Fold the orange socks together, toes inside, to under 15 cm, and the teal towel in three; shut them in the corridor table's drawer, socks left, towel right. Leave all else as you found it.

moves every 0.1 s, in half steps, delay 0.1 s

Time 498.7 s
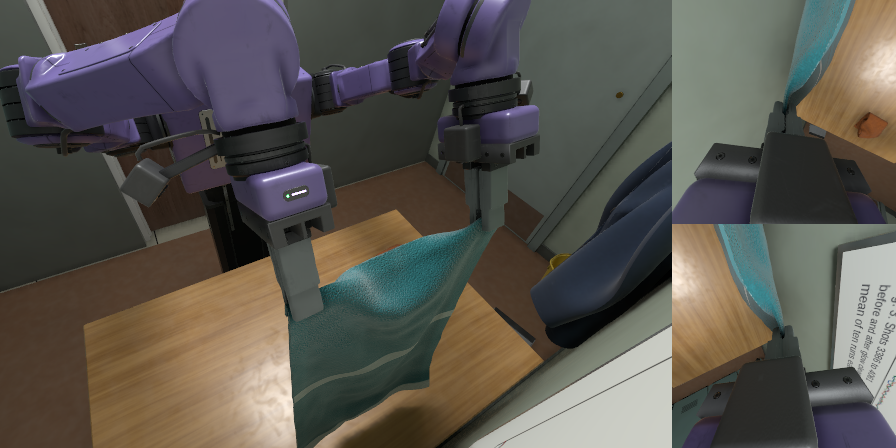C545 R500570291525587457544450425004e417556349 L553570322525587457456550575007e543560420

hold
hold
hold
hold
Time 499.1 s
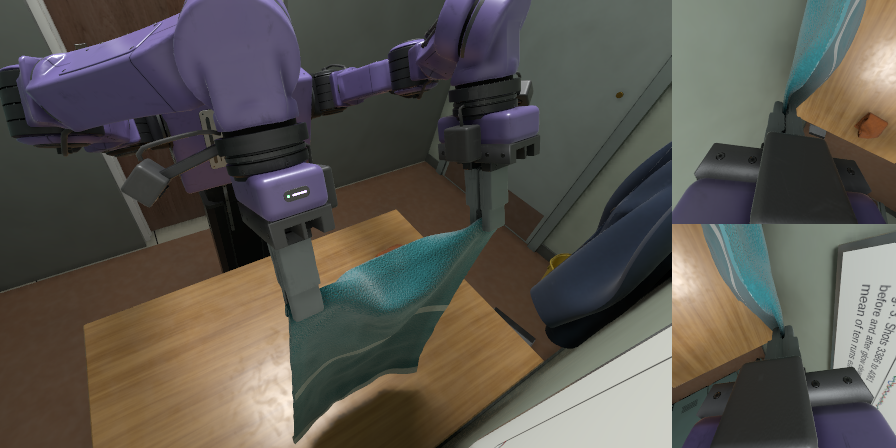C545 R500570291525587457544450425004e417556349 L553570322526587457456550575007e543560420

hold
hold
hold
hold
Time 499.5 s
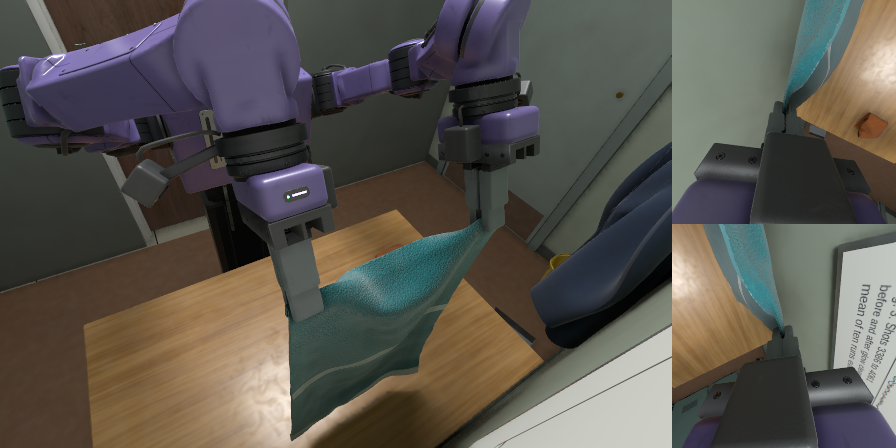C545 R500570291525587457544450425004e417556349 L553570322525587457456550575007e543560420

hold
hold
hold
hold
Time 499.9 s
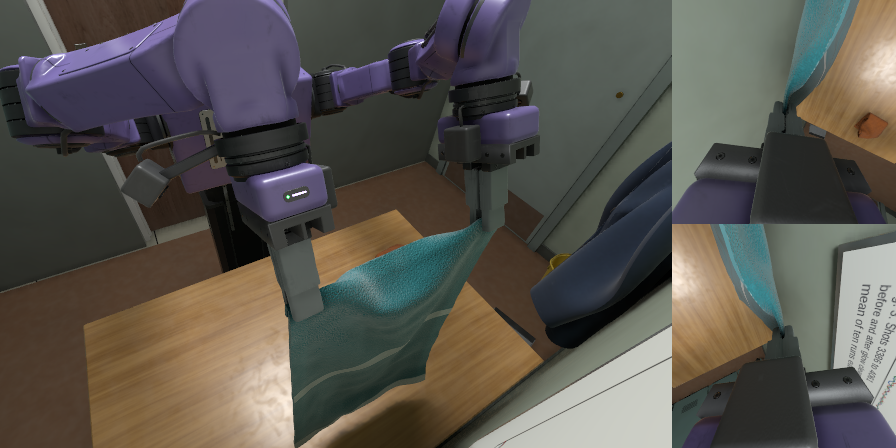C545 R500570291525587457544450425004e417556349 L553570322525587457456550575007e543560420

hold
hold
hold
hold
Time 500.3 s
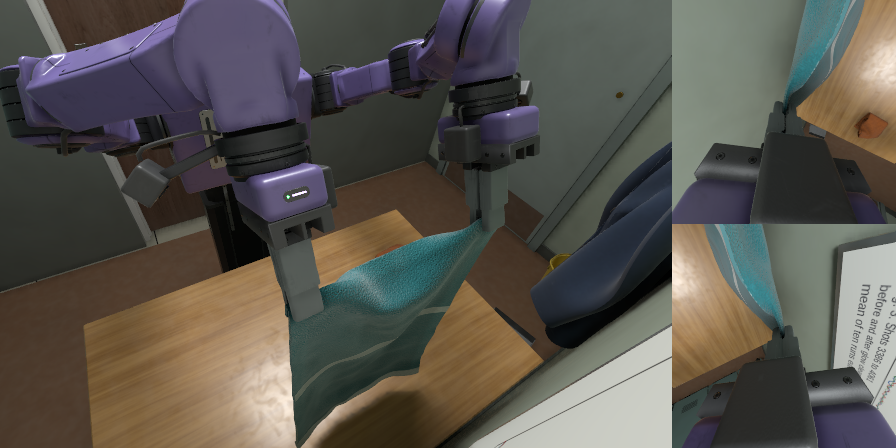C545 R500570291525587457544450425004e417556349 L553570322525587457456550575007e543560420

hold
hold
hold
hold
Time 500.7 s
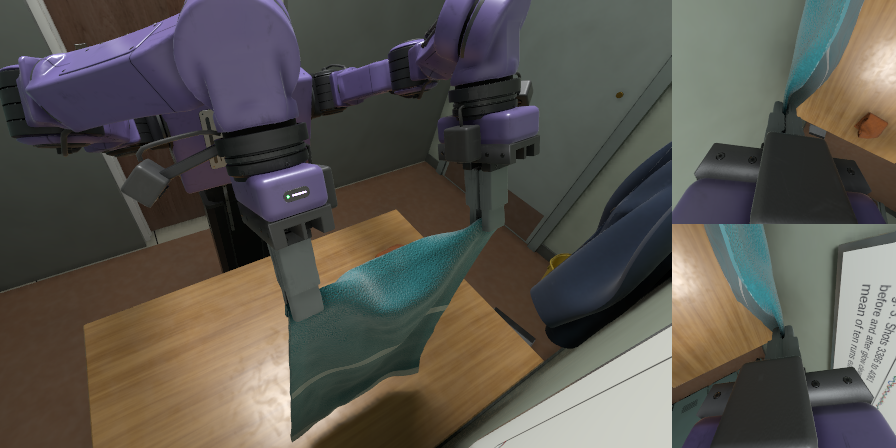C545 R500570291525587457544450425004e417556349 L553570322525587457456550575007e543560420

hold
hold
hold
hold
